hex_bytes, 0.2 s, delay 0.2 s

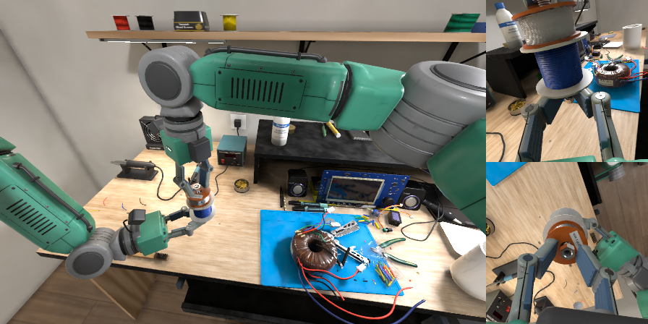R -99 273 291, 0 100 0, -70 0 -71, 25. L -103 370 288, 91 0 41, 41 0 -91, 10. Base. Camera 530, 0 59 81, 100 0 0

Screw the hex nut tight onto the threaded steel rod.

800800800800800800FA1800800800800800800FFF800800800
